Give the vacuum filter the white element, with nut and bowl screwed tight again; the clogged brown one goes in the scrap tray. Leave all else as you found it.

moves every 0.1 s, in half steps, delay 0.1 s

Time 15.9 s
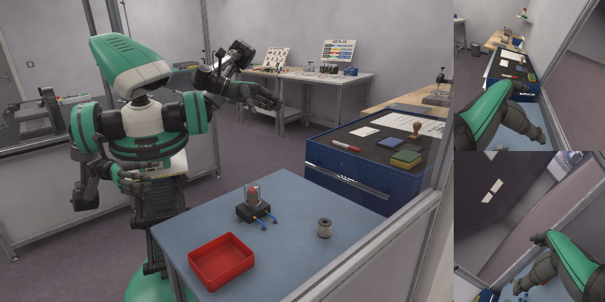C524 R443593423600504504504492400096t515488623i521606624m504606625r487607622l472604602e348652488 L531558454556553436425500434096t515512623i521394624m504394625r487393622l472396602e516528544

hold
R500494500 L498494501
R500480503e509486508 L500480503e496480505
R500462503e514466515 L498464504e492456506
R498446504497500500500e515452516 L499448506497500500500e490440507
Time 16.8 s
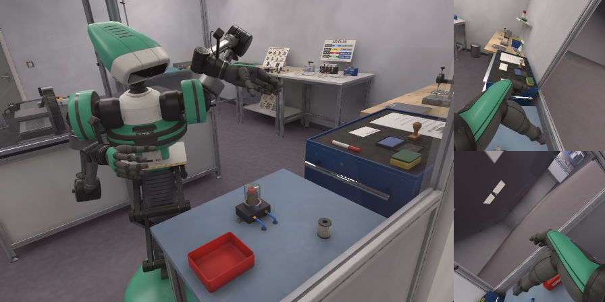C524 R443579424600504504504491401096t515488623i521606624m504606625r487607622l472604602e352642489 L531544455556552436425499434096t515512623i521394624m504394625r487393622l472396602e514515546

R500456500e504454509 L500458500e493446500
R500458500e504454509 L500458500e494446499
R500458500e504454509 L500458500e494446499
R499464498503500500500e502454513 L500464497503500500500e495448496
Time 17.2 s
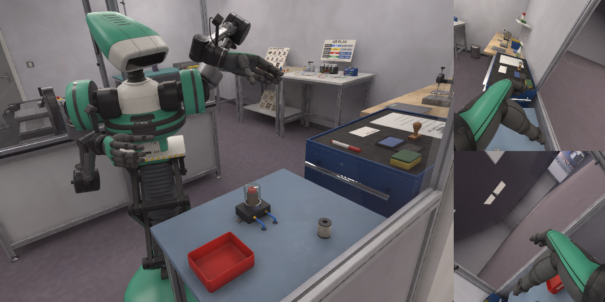C524 R443570424600504504504491400096t515488623i521606624m504606625r487607622l472604602e353632491 L531536454556552436425499434096t515512623i521394624m504394625r487393622l472396602e512504546

R500476497e498458517 L499474496e495450494
Re498476514 Le498470494
hold
hold
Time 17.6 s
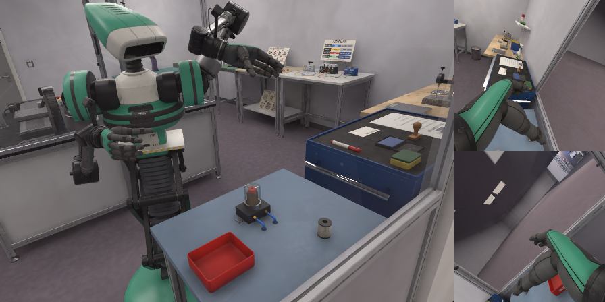C524 R443566424600505504504492400096t515488623i521606624m504606625r487607622l472604602e353624494 L531532454556553437425500434096t515512623i521394624m504394625r487393622l472396602e511495545

L502498499
hold
B498500500
B490502500
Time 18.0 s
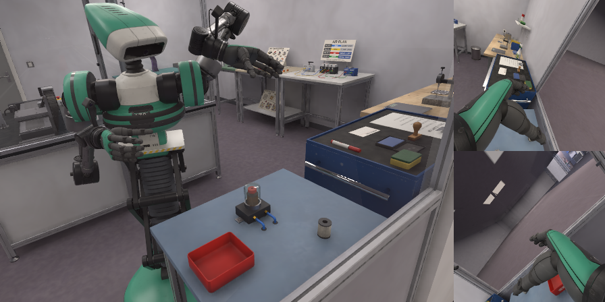C524 R443567423600505504504492400096t515488623i521606624m504606625r487607622l472604602e353624494 L531532453556553437425500434096t515512623i521394624m504394625r487393622l472396602e512495544

B477505500
B467507500
B469506500
B481504500
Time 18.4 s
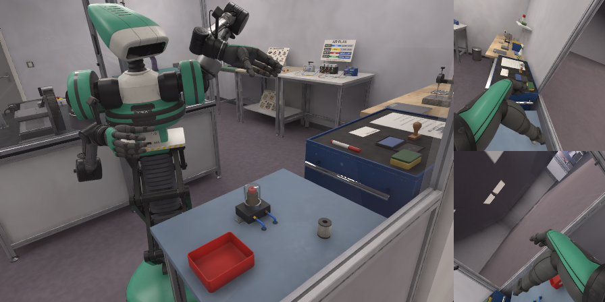C524 R443567433600505504504493400096t515488623i521606624m504606625r487607622l472604602e353624501 L531532463556553437425500434096t515512623i521394624m504394625r487393622l472396602e512495552

hold
hold
hold
hold
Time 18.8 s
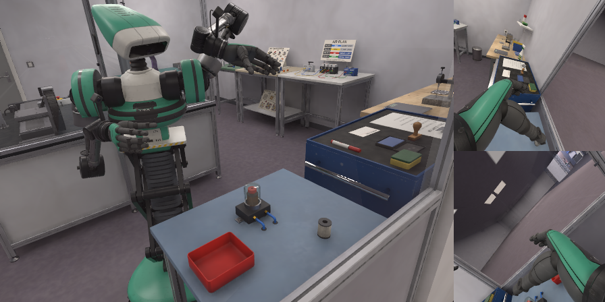C524 R443567435600505504504493400096t515488623i521606624m504606625r487607622l472604602e353624507 L531532465556553437425500434096t515512623i521394624m504394625r487393622l472396602e512495558

hold
hold
hold
hold
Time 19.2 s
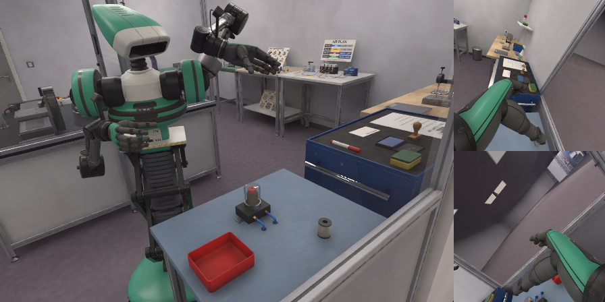C524 R443566437600505504504492400096t515488623i521606624m504606625r487607622l472604602e353624506 L531531468556553436425500434096t515512623i521394624m504394625r487393622l472396602e512495557

hold
hold
hold
Li501500500r500505501
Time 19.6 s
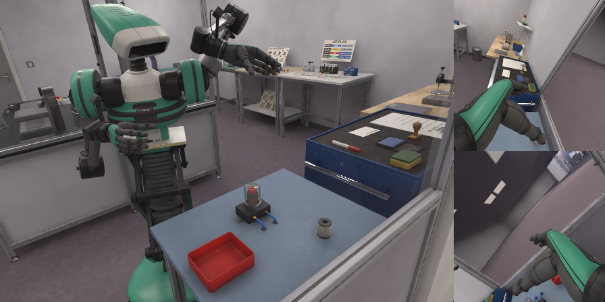C524 R443567436600504504504492400096t515488623i521606624m504606625r487607622l472604602e353624506 L531532466556553437425500434096t515512623i521394624m504394625r487393622l472396602e512495557

Lm501500500r500528499l501515506
Li502500500m502500500r501560477l505546502
Lr502557452l507562477
Lr505530449l506544454
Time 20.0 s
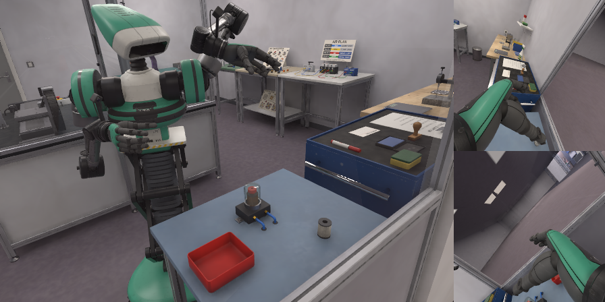C524 R443566436600505504504492400096t515488623i521606624m504606625r487607622l472604602e353624506 L531532466556553436425500434096t515512623i523395624m505394625r486444609l473432608e512495557

Lr501506470l504516459
Ll501501482
hold
L500500500r500500499l501500498
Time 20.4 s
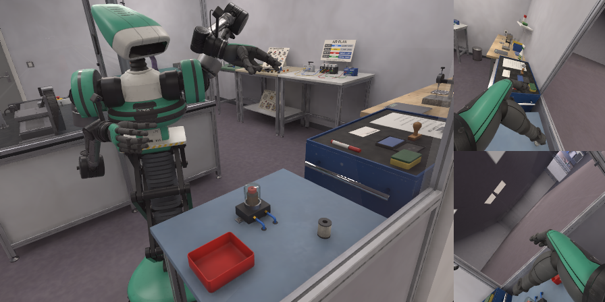C524 R443566436600505504504492400096t515488623i521606624m504606625r487607622l472604602e353624506 L531532466556553436425500434096t515512623i523394624m506394625r490460567l479462562e512495557

L500504500500500503500
L499512498502502509500
L499524498500504517500e506508505
L499534496501506524500l500499499e509510508
L492544493501508534500e513514510
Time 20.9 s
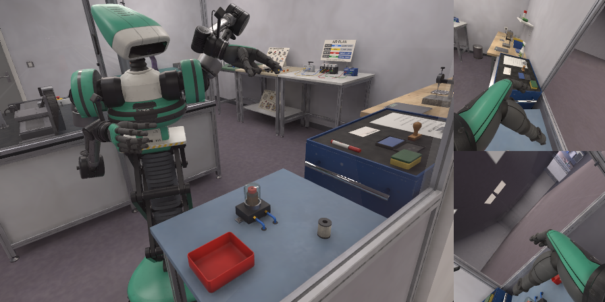C524 R443566436600504504504492400096t515488623i521606624m504606625r487607622l472604602e353624506 L531535466552557436424496435096t515512623i523394624m506394625r490460566l479462561e513496558

L487552490500510543500e518520511
L478556487497510550500e522524513
L468558484495514556500e526528515
L456558478491516564500e528532517
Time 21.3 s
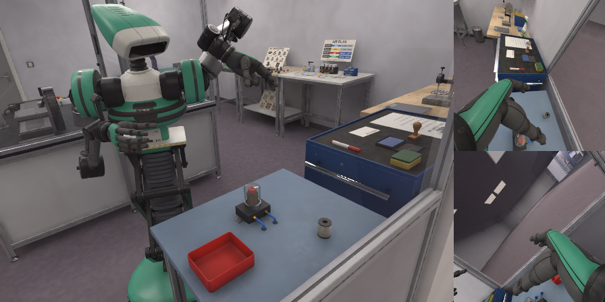C524 R443566436600505504504492400096t515488623i521606624m504606625r487607622l472604602e353624506 L528545464530568433425474440096t515512623i523394624m506394625r490460566l479461560e516500560

L444550472486516571500e530538517
L432538466481516577500e532544516
L424518460473516581500e535548516
L421496452467514585500e537552512
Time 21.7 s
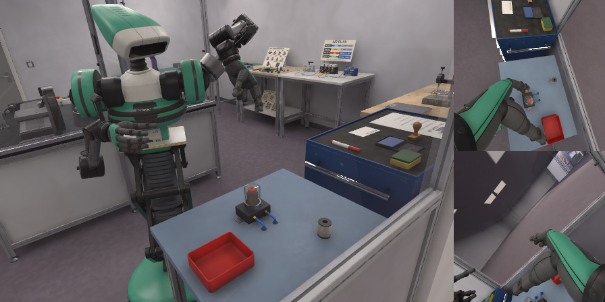C524 R443566436600505504504492400096t515488623i521606624m504606625r487607622l472604602e353625506 L515556458489566425441436452096t515512623i523394624m506394625r490460566l479461560e522507563

L422472446461512590500e537558509
L434446442456506594500e538564507
R500500500 L453424438451498595500e537568502
L480408435450488596500e536570495
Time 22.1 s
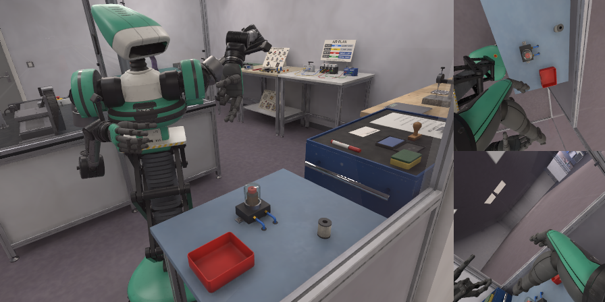C524 R443566436600505504504492400096t515488623i521606624m504606625r487607622l472604602e353625506 L498550447454525415489403477096t515512623i523394624m506394625r490460566l479461560e529517565

L513402435451478597500e534572489
L546406435457470598500e532570486
L577426436465462597500e529572475
L603456434476454594500e527574469
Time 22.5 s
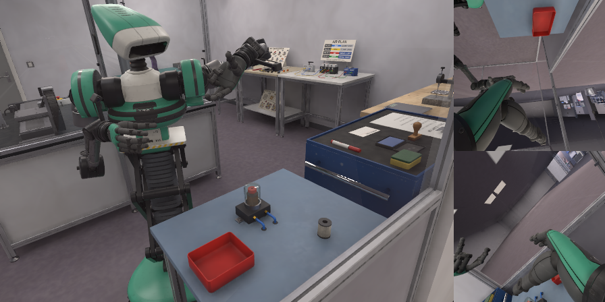C524 R443566436600505504504492400096t515488623i521606624m504606625r487607622l472604602e353624506 L500529433470467410554416512096t515512623i523394624m506394625r490460566l479461560e536531563

L618496433490448593500e523572465
L619542435506446588500
L606588437523448583500
L578626441538452577500
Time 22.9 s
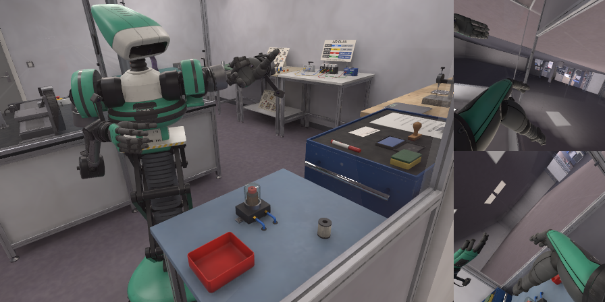C524 R443566436600505504504492400096t515488623i521606624m504606625r487607622l472604602e353625506 L524527420527459413583464543096t515512623i523394624m506394625r490460566l479461560e540545556

L547662449553460570500e510560440
L515682464564468562500e505546441
L502678483571476547500e500530444
L504668505577482532500e499520448
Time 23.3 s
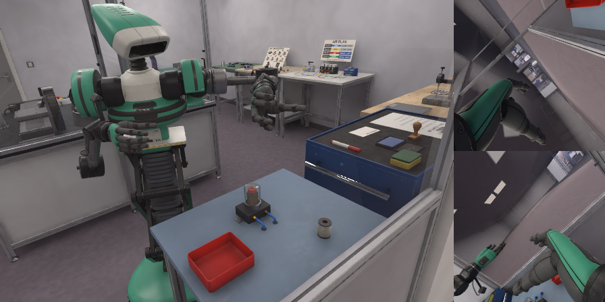C524 R443566436600504504504492400096t515488623i521606624m504606625r487607622l472604602e353624507 L537559411561509421579487560096t515512623i523394624m506394625r490460566l479461560e542556545

L504650525581492521500e497510450
L495628539579504515500e496502455
L480608550575516516500e496496458
L468584557572522518500e495492461
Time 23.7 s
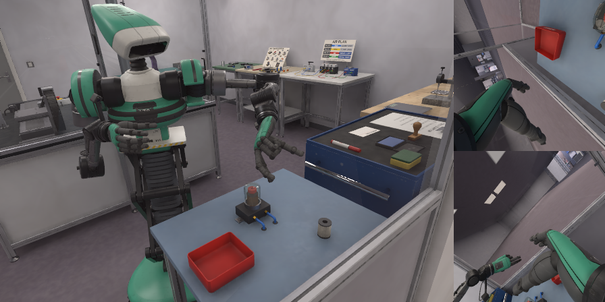C524 R443566436600505504504492400096t515488623i521606624m504606625r487607622l472604602e353624507 L537592415561557445579468553096t515512623i523394624m506394625r490460566l479461560e542559535

L459562559566528520500e494490459
L455540559560532522500e494484462
L456520558553534523500e493480465
L460504556545536523500e493482468
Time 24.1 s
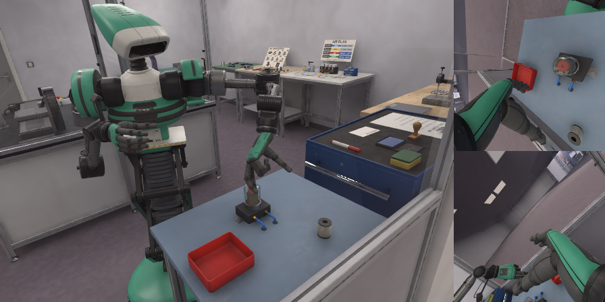C524 R443566436600505504504492400096t515488623i521606624m504606625r487607622l472604602e353624507 L529608428543585468590462520096t515512623i523394624m506394625r490460566l479461560e541556528

L464492552539534525500e493482475
L469482546532532526500e493480475
L475476539528530524500e493480478
L478472534523526523500e494480482
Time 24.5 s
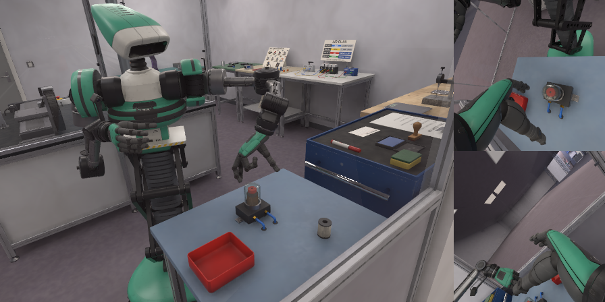C524 R443566436600504504504492400096t515488623i521606624m504606625r487607622l472604602e353624507 L521607440522597486597477488096t515512623i523394624m506394625r490460566l479461560e539552522

L482472529517522520500e495484484
L487474522513518518500e496486488
L490478517511516514500e496490491
L494482512508512511500e496490495
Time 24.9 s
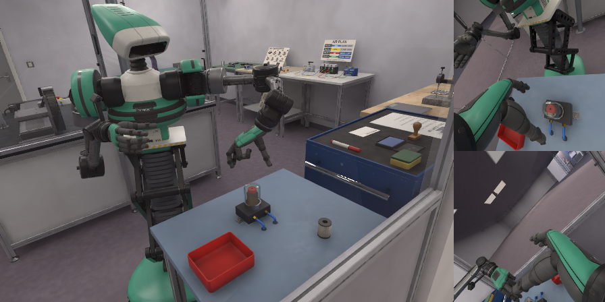C524 R443567436600505504504492400096t515488623i521606624m504606625r487607622l472604602e353625506 L516602446506600496595493470096t515512623i523394624m506394625r490460566l479461560e538549519

L496488508505508506500
L496494505
hold
hold
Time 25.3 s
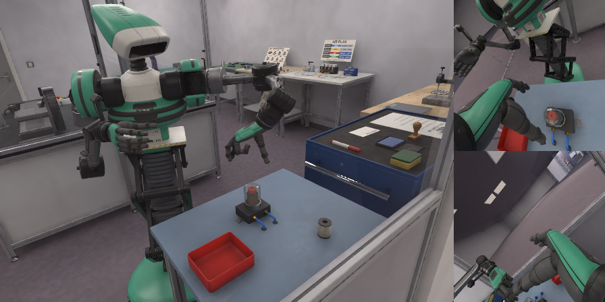C524 R443566436600504504504492400096t515488623i521606624m504606625r487607622l472604602e353625506 L515599448500600500593500464096t515512623i523394624m506394625r490460566l479461560e538548518

hold
L502516499t500495501i500508501m500505500
L500532500501500502500t500490501i500513501m500511500
L500554500t500492501i500507500m500512500
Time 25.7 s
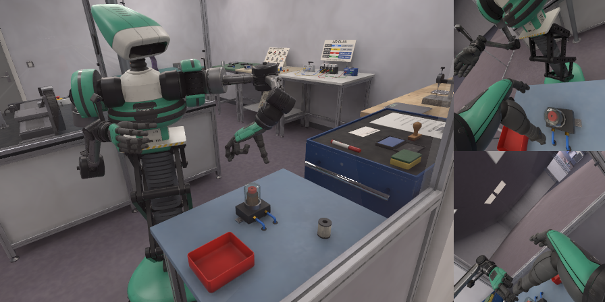C524 R443566436600505504504492400096t515488623i521606624m504606625r487607622l472604602e353625506 L515600448500600500593500464096t515511623i523397625m506395625r490460566l479461560e538548518

L500562500t500494500i501505500m500505500
L501556502t500498500i500501500
L501538502t500485501i500509501m500506500r500500498l500500499
L500520500t500497500i500501500m500502500r500500499l501500500
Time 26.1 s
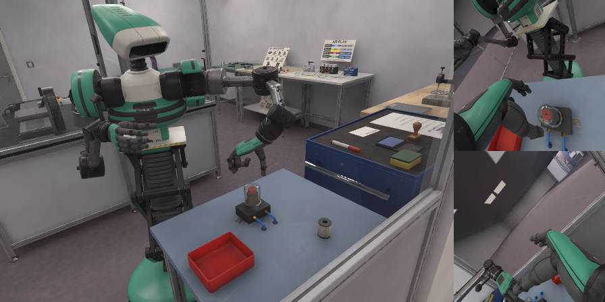C524 R443566436600505504504492400096t515488623i521606624m504606625r487607622l472604602e353625506 L515611448500600501593501464080t515501624i524407625m506405625r490460566l479461560e538551517

Lt500489500i500505500m500506500l500500499
Lt500505499i500497499m500499500r500500501l500500501
Li500497500
hold
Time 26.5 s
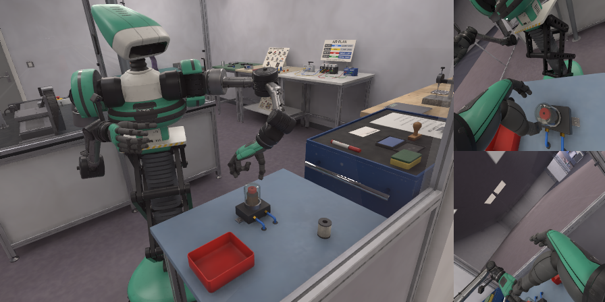C524 R443566436600505504504492400096t515488623i521606624m504606625r487607622l472604602e353625506 L515614448500600500593500464067t515492625i524411625m506410625r490460565l479461559e538552517

hold
hold
hold
L506506501500506500500t500497500m500501500
L512512503500514500500t500491501i500503500m500503500r500500499l500500499
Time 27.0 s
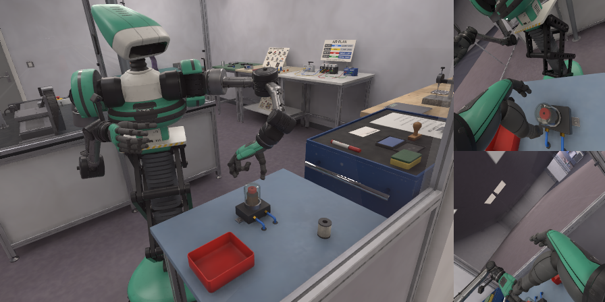C524 R443566436600505504504492400096t515488623i521606624m504606625r487607622l472604602e353625506 L515614448500600500593500464076t515498624i524408626m506408625r490460566l478461560e538552517

L512522503500524500500t500499500i500501500m500502500r500499500e492500483
L510528503498532501500i500501500r500499500e489500473
L504530499499536498500r500500501l501500500
L502532499499538498500
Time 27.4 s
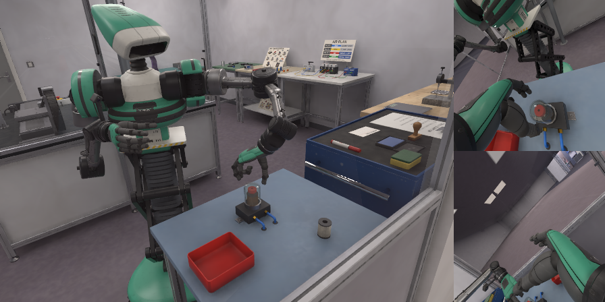C524 R443566436600505504504492400096t515488623i521606624m504606625r487607622l472604602e353625506 L518619449499600500585501448071t515496624i524409626m506410625r490459566l478461559e536553514

L498534501500538500500
L500534500500538500500
L500532500499538498500
L499528498499534498500
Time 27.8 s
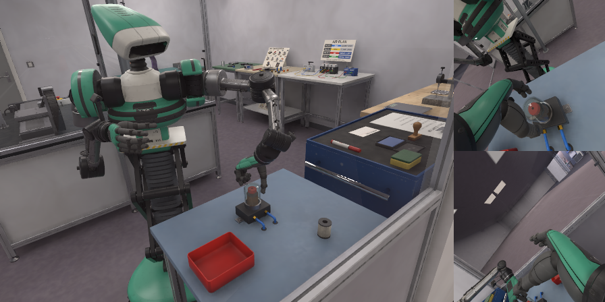C524 R443566436600505504504492400096t515488623i521606624m504606625r487607622l472604602e353624506 L518625449499600500568501427072t515497624i524409626m506410625r490460567l479461559e533555508

L498522501500524500500
L498514501500516500500
L501506502
L500504500500504500500
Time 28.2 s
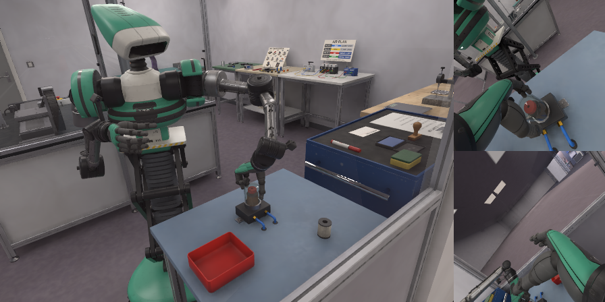C524 R443566436600505504504492400096t515488623i521606624m504606625r487607622l472604602e353624506 L518629449499600500555500417072t515497624i524409626m506410625r490460567l479461559e531557504

L500502500500502500500
hold
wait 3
L498498501
hold
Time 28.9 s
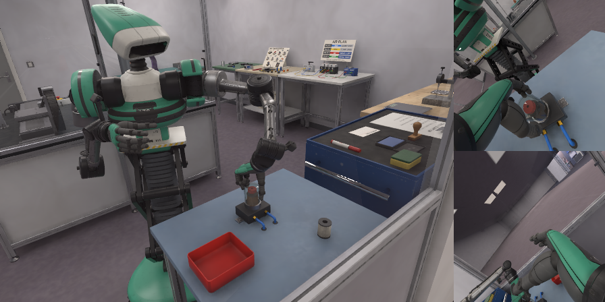C524 R443566436600505504504492400096t515488623i521606624m504606625r487607622l472604602e353624506 L518630449500600500554500416072t515497624i524409626m506410625r490460567l479461559e531557504

L500498500
hold
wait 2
L497500500500508500500t500493500i500505500m500506500
L496502498500516500500t500487500i500510500m500511500
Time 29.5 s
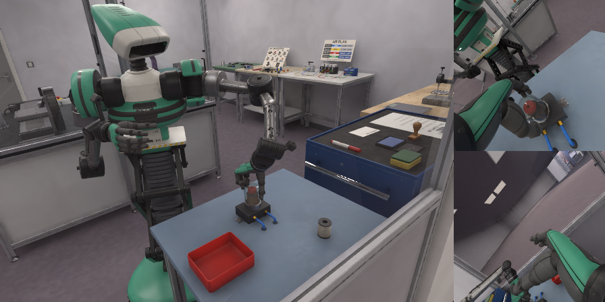C524 R443566436600505504504492400096t515488623i521606624m504606625r487607622l472604602e353624506 L518630449499600500554500416072t515497624i524409626m506410625r490460567l479461559e531557504

L496502498500518500500t500487500i500511500m500512500
L499502498499516498500t500488500i500511500m500512500e494492489
L500500500499512498500t500501500i500503500m501500500
L500500500500508500500t500489498i500505499m500505498r500500498l500500499
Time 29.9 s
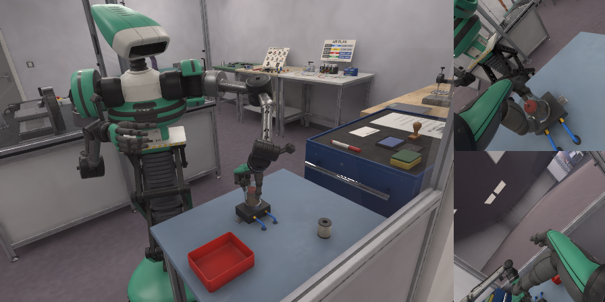C524 R443566436600504504504492400096t515488623i521606624m504606625r487607622l472604602e353624506 L517630449500600500544500410050t516485624i524419626m506421626r490460567l479461559e530556502

L502500499500496500500t500475495i499512498m500512496r500500497l500500497
L502500499500482500500t502465491i499517497m500516495r500500497
L503498500500462500500r500500497l501500497
L501498502500444500500t503465490i498519497m500519495r500500497
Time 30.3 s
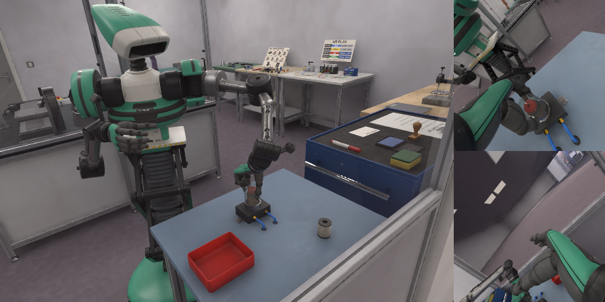C524 R443566436600505504504492400096t515488623i521606624m504606625r487607622l472604602e353624506 L517630449500600500550500413048t514484624i524420625m506421625r490460563l479461557e530556502

L500498500501420502500t507465490r500500497l501499498
L500496497501402502500t512465490m498520494r500500497l500500498e530498560
L500496497501394502500
L502496499500392500500t512465490r500499497l500500498
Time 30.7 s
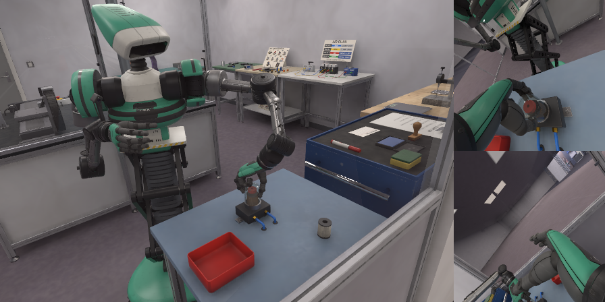C524 R443566436600505504504492400096t515488623i521606624m504606625r487607622l472604602e353624506 L517630449500600500589500454047t512483624i525421626m507421625r490460560l479460554e535557510

L501496502500392500500
L502496503501394502500
L502496503500394503500t503464489i498519496m500517495r500499499l500499499
L501496504498394501500
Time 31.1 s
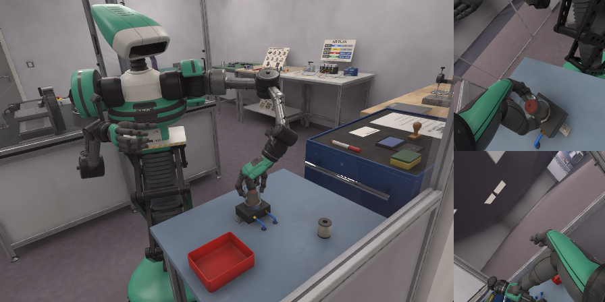C524 R443566436600505504504492400096t515488623i521606624m504606625r487607622l472604602e353624506 L518630448501600501596499526047t518484624i524420626m506423625r490459558l479460552e541556528

L501496504498398501500
L498496504500404500500t502464489r499499499l500499499
L498496504500412500500
L497496502498420501500
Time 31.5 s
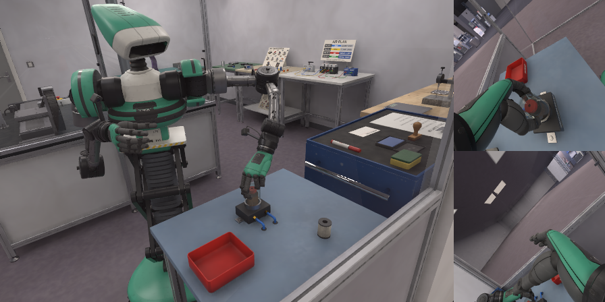C524 R443566436600505504504492400096t515488623i521606624m504606625r487607622l472604602e353624506 L518630449501600501556499583047t517484624i523420625m506422625r490458556l478459551e542556545

L497496502498428501500
L497496500498452501500
L497496500
L497496500499496498500
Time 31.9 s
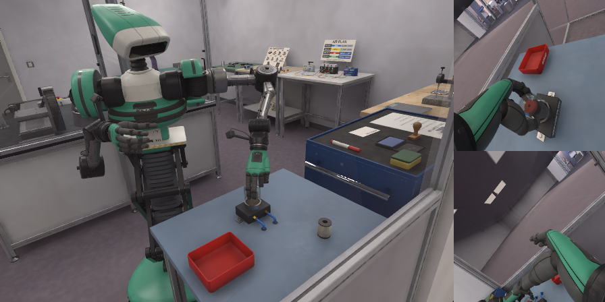C524 R443566436600505504504492400096t515488623i521606624m504606625r487607622l472604602e353624506 L518630449499600500517500598047t516484624i523421625m506422625r490458556l478458551e542555551

hold
hold
L498496501500472500500
L498498504502442499500
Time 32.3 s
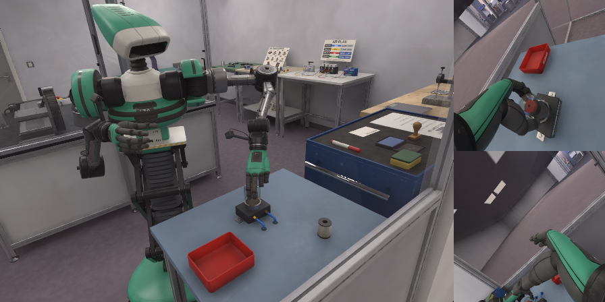C524 R443566436600505504504492400096t515488623i521606624m504606625r487607622l472604602e353624506 L518630449500600500516500599047t516484624i523421625m506422625r490458556l478458551e542555551

L498498504502422499500
L498498504500408500500t503465490m500518495r500499499
L498498504500396500500
L498498504502388499500
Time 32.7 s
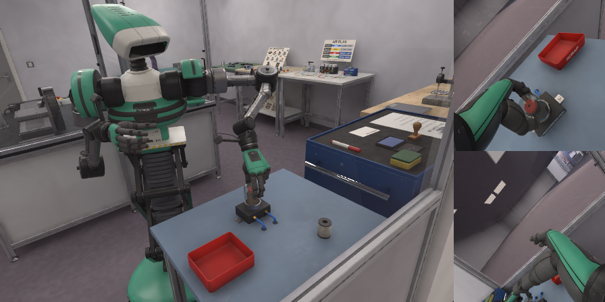C524 R443566436600505504504492400096t515488623i521606624m504606625r487607622l472604602e353624506 L518630450499600500460500591047t516484624i524420625m506422625r490457556l478458551e542556548

L498500504502384499500
L498500504503384498500e487508387
L500500503504384499500
L498500501504382499500
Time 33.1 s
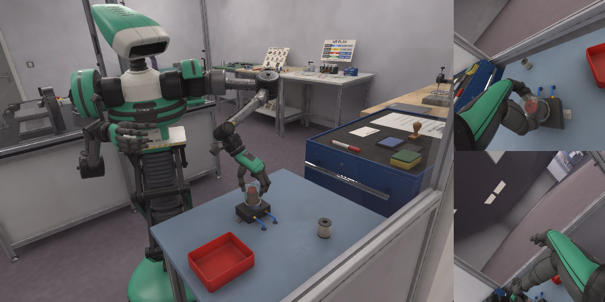C524 R443566436600505504504492400096t515488623i521606624m504606625r487607622l472604602e353624506 L517630450499600499406500535047t516484624i524420625m506422625r490457556l478458551e541558531

L498500501504382499500
L500500503506382501500
L500500503504388502500t502464489e468518439
L500500503503424500500
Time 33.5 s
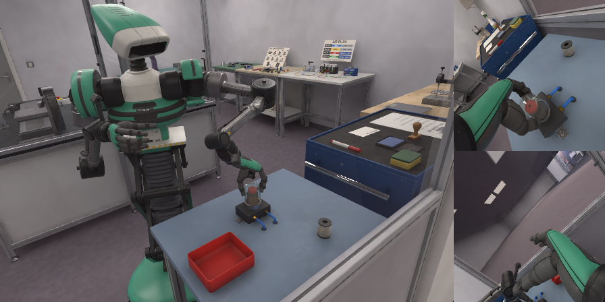C524 R443566436600505504504492400096t515488623i521606624m504606625r487607622l472604602e353624506 L517630450500600499411499455047t516484624i524421625m506423625r490457556l478458551e535562512

hold
hold
hold
L500500503501492502500t501479496i499510499m500509498
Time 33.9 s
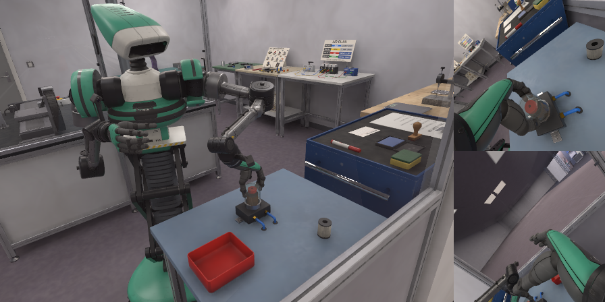C524 R443566436600504504504492400096t515488623i521606624m504606625r487607622l472604602e353624507 L516630449500600499423500436047t515485624i524421625m506423625r490457556l478458551e532563507

L500498503501484502500t500498500i500501500m500501500
L498500501500484500500t500501500i500499500m500499500
L498500501500496500500t500501500i500498500m500498500
L500500503500540500500t500501500i500498500m500498500
